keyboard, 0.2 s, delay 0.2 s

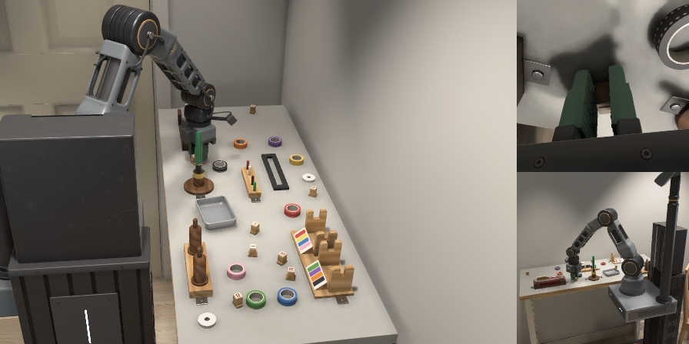R -128 856 1486, 0 100 0, 62 0 -78, 15. Base. Camera 1729, 2 52 85, 100 -5 0

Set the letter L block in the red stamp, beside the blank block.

> a1 r11 e4 x15
